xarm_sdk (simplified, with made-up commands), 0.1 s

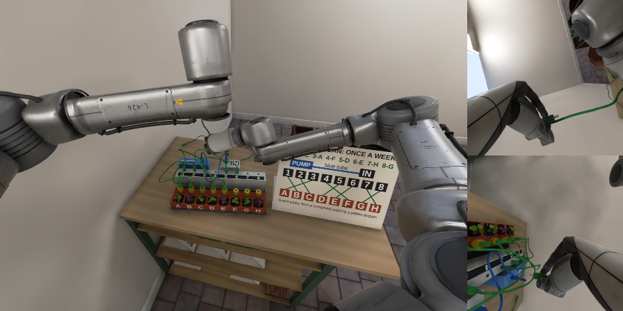R 693 -132 242, 74 10 -66, -7 100 6, 1, tips 16 38 134, 17 61 136, 7 49 68, -11 47 60. L 674 -117 537, 82 39 -41, -44 90 -3, 0, tips 18 -39 122, 19 -61 123, 7 -49 68, -11 -47 60. Base. Head -19 42. Camera 136 -29 715, 70 -24 -67, -32 -95 0
right.set_servo_cartesian([693.4, -132.3, 242.4, 174.5, 48.3, -180.0])
right.set_gripper_position(5)
right.move_thumb(16.5, 38.1, 134.4)
right.move_index(17.5, 60.7, 136.0)
right.move_middle(7.3, 49.1, 67.6)
right.move_ring(-10.8, 47.2, 60.0)
left.set_servo_cartesian([673.5, -116.6, 537.3, -175.3, 65.5, -149.5])
left.set_gripper_position(0)
left.move_thumb(17.8, -39.0, 121.8)
left.move_index(19.3, -60.6, 123.3)
left.move_middle(7.2, -48.7, 67.8)
left.move_ring(-10.9, -47.2, 60.2)
base.move(0.0, 0.0, 0.0)
head.move(-18.8, 41.9)

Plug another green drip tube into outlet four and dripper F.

right.set_servo_cartesian([694.0, -132.2, 239.3, 174.4, 48.3, -180.5])
right.set_gripper_position(0)
right.move_thumb(19.5, 60.1, 126.4)
right.move_index(21.6, 38.6, 126.8)
right.move_middle(7.2, 49.1, 67.7)
left.set_servo_cartesian([673.6, -116.4, 534.2, -175.2, 65.6, -149.4])
left.move_thumb(17.8, -52.2, 115.9)
left.move_index(21.1, -50.3, 118.2)
left.move_middle(7.2, -48.7, 67.9)
head.move(-18.7, 41.9)
